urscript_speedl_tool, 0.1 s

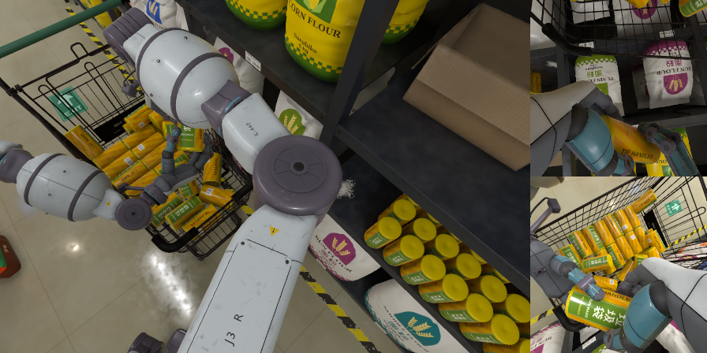R -199 607 491, 64 76 -8, -70 63 34, 54, tips 22 18 153, 30 94 154, 6 92 154. L -199 634 448, 28 -58 77, -63 -71 -31, 60, tips 22 -16 153, 30 -94 154, 5 -98 155. Base. Camera 1675, 1 89 46, 100 -2 0

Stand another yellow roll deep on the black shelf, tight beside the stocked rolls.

speedl(in_tool([0.000, 0.000, 0.000, 0.00, 0.00, 0.00]), a=5) # right
rq_move(175) # right
set_thumb([0.000, 0.000, 0.000]) # right
set_index([0.000, 0.000, 0.000]) # right
set_middle([0.000, 0.000, 0.000]) # right
speedl(in_tool([0.000, 0.000, 0.000, 0.00, 0.00, 0.00]), a=5) # left
rq_move(103) # left
set_thumb([-0.010, 0.044, 0.001]) # left
set_index([0.000, -0.075, -0.001]) # left
set_middle([0.009, -0.045, -0.009]) # left
set_base([0.000, 0.000, 0.00])
